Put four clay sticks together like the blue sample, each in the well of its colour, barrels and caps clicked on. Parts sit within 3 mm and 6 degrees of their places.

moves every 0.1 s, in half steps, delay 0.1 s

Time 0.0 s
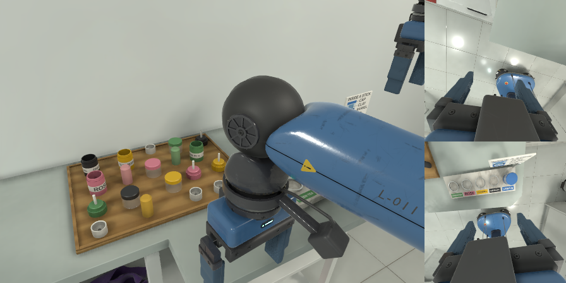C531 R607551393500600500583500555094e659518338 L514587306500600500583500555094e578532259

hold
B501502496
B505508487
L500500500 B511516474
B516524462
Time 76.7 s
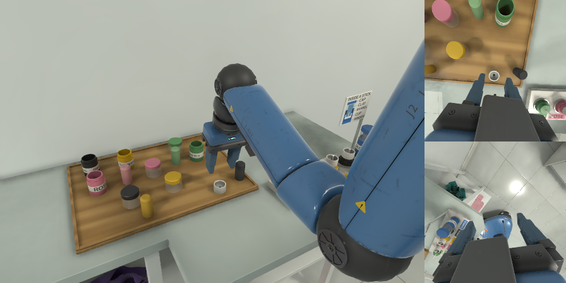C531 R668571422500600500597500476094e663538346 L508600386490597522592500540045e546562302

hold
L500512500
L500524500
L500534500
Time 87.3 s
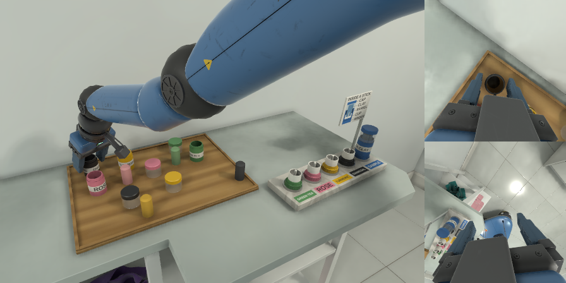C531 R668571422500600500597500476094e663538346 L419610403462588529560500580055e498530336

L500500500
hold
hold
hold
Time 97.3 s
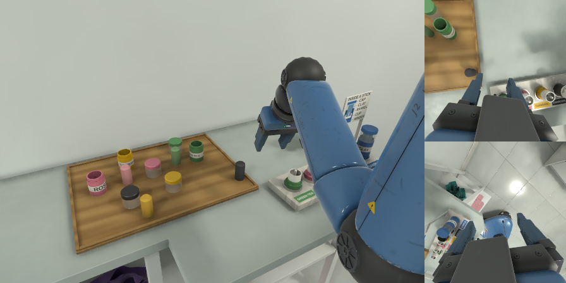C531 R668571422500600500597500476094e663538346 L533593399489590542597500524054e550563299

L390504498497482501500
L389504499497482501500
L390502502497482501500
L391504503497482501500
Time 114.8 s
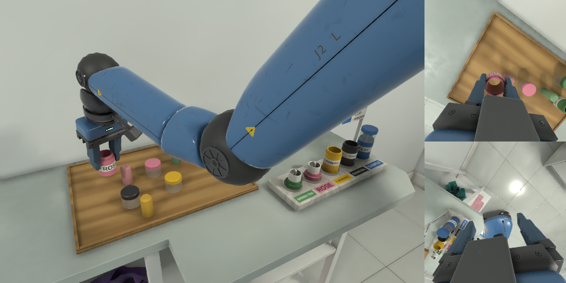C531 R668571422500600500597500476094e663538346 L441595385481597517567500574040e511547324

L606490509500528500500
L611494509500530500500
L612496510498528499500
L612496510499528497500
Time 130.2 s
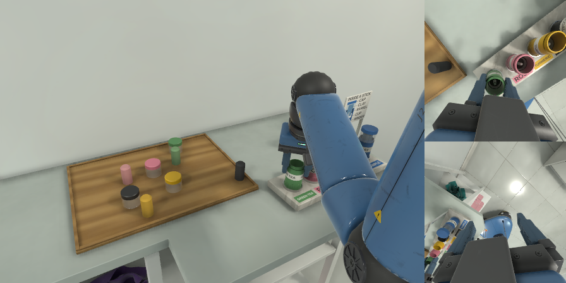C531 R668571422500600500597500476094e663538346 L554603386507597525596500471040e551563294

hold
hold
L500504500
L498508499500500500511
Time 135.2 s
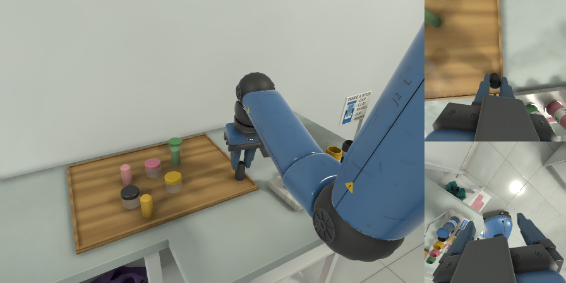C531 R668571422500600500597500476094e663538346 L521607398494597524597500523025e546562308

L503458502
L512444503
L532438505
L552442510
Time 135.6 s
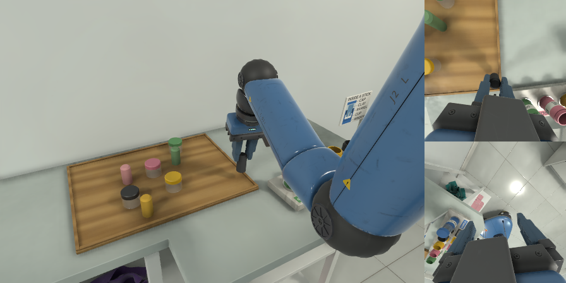C531 R668571422500600500597500476094e663538346 L523597399494597524597500524025e546561310

L574456513498500499500
L586470516
L594478518
L601480518498500499500
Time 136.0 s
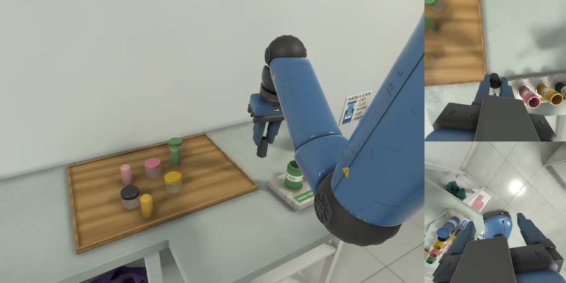C531 R668571422500600500597500476094e663538346 L537589401494597524597500524025e549560313

L601482518
L601480518
L601480518
L601480518
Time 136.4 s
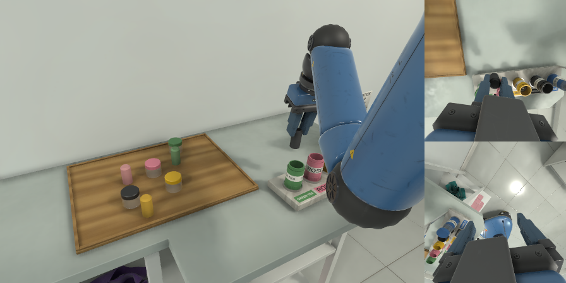C531 R668571422500600500597500476094e663538346 L562584405494597523597500524025e556558320

L601480518
L600480519
L594482518502502501500
L584486515
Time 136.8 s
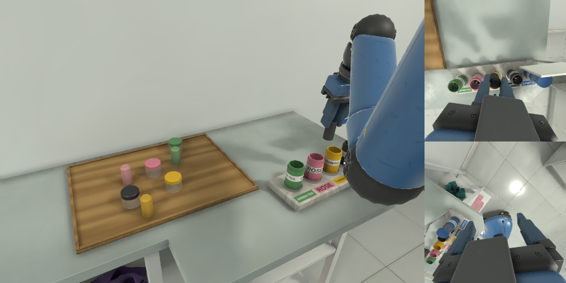C531 R668571422500600500597500476094e663538346 L582580409494597523597500524025e562555326

L567498512
L548512510501500498500
L523524504
L506526501
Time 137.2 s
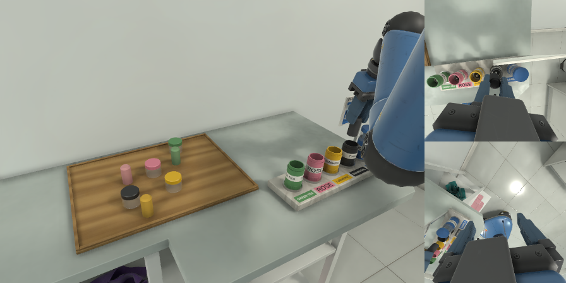C531 R668571422500600500597500476094e663538346 L597580412494597524597501523025e569552330

L501518498
L501510498
hold
hold
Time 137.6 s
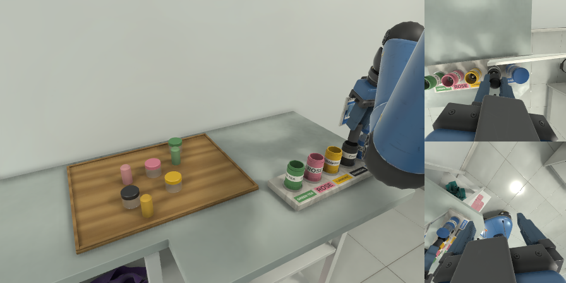C531 R668571422500600500597500476094e663538346 L598585412494597524597500523025e569553329

hold
L498504499501500498500
L498510499502500497500
L498516499
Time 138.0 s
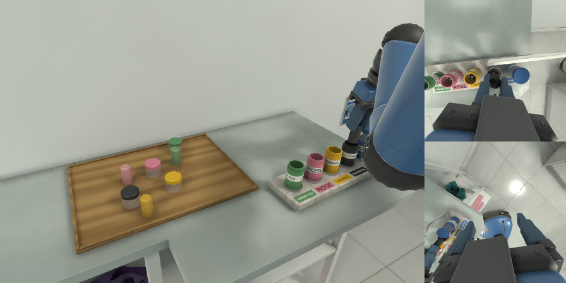C531 R668571422500600500597500476094e663538346 L598586412495597524597499523025e569553329

L500518500
L500518500
L500518500
L501520498
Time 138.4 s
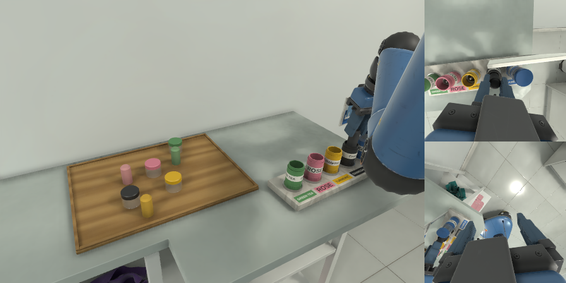C531 R668571422500600500597500476094e663538346 L598590412496597525597499523025e568554327

L501518498
L500518500
L498518499
L498514499
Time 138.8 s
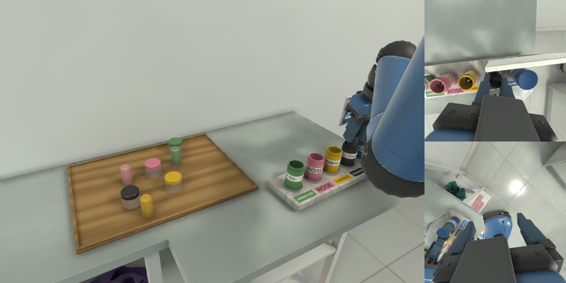C531 R668571422500600500597500476094e663538346 L598594412496597525597499523025e568554326

L500508500
hold
hold
L501500498500500500511
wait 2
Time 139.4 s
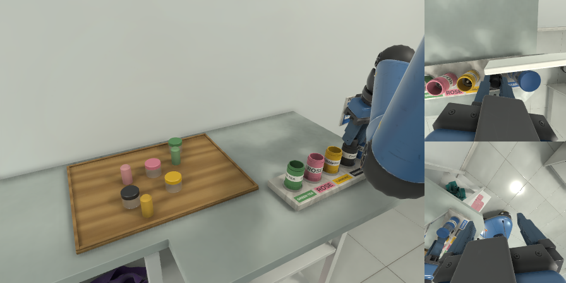C531 R668571422500600500597500476094e663538346 L598596412496597525597499523025e568554326

hold
hold
hold
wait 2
L500490500
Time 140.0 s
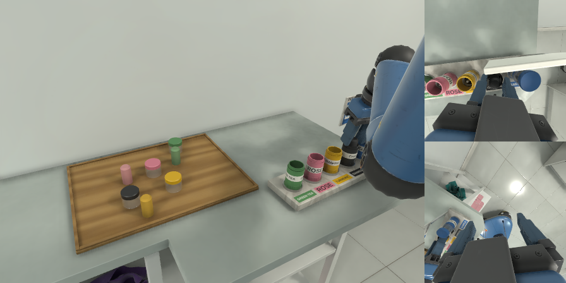C531 R668571422500600500597500476094e663538346 L598596412496597525597499523036e568554326

L498478499
L497464498
L494458499
L482470494500496500500
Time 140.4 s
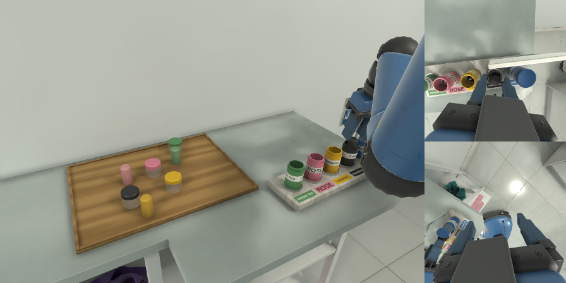C531 R668571422500600500597500476094e663538346 L597590412496597525597498523036e568554327

L468488488500494500500
L445500479499492502500
L427504473499490502503
L412506469500486500500
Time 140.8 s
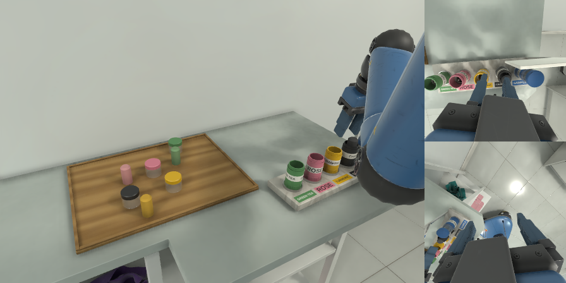C531 R668571422500600500597500476094e663538346 L586588408494597524596499529036e563557322

L403508464500484500500
L400508462500484500500
L399506463499484502500
L399506463499486502500
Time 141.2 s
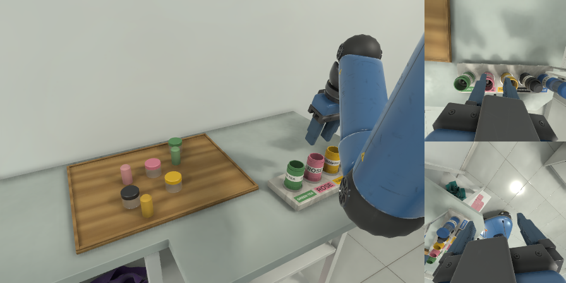C531 R668571422500600500597500476094e663538346 L564589400491597523592499540039e555560313

L400508462499484502500
L400508462499484502500
L400508464500484500500
L400506464500484500500
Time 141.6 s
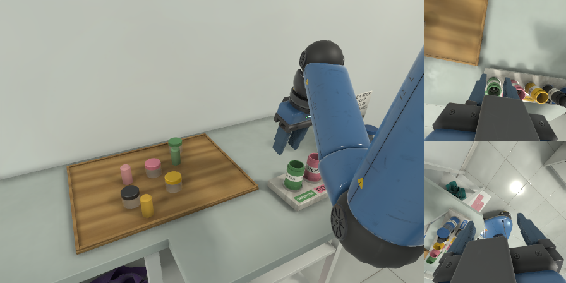C531 R668571422500600500597500476094e663538346 L545591393489597522587499549039e551562306

L399506463499484502500
L400508462499486502500
L400508462499486502500
L399506463499484502500
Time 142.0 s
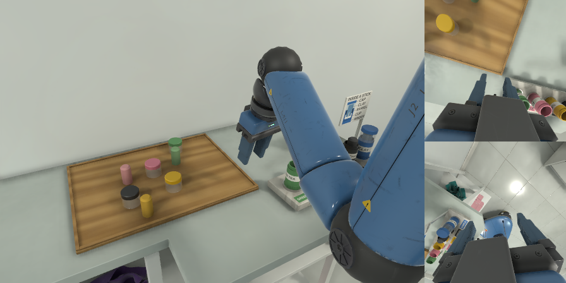C531 R668571422500600500597500476094e663538346 L520593384486597520580499560039e548563300

L399506463499484502500
L399508463499484502500
L400508464499484502500
L399506463501484503500
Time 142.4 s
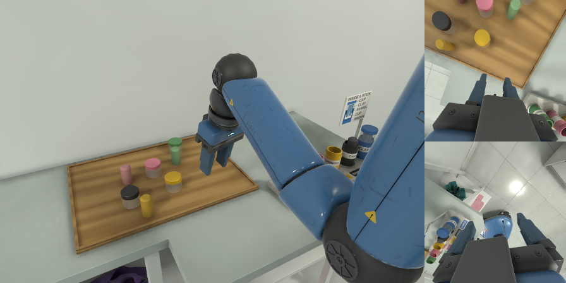C531 R668571422500600500597500476094e663538346 L498595376484597518572499569039e545563300

L399506463501484503500
L402506465499486502500
L407506468499486502500
L423508473499488502500
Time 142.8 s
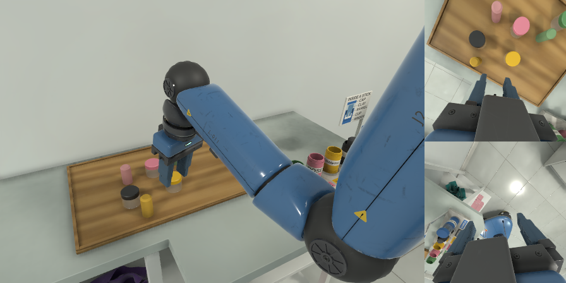C531 R668571422500600500597500476094e663538346 L479596369482597516565500576039e541562302

L439510478500490500500
L458514485500494500500
L473514491501496503500
L486512496
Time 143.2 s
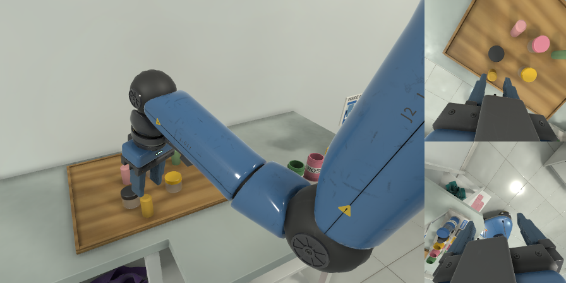C531 R668571422500600500597500476094e663538346 L466599364480597515560500580039e536561304

L497508498
hold
L502502501
hold
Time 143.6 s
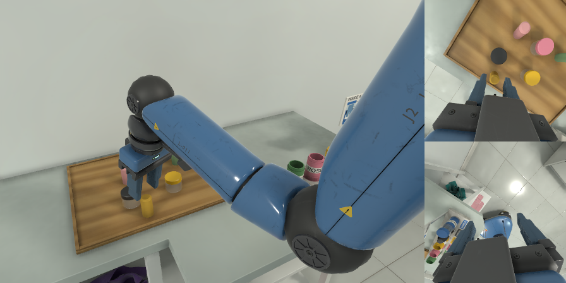C531 R668571422500600500597500476094e663538346 L465600364480597515560500580039e536561304

hold
L500510500
L500520500
L500524500
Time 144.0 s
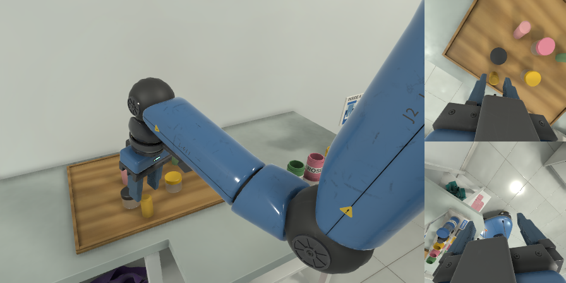C531 R668571422500600500597500476094e663538346 L465602364480597515560500580039e536561304

L500522500
L500518500
L500512500
hold
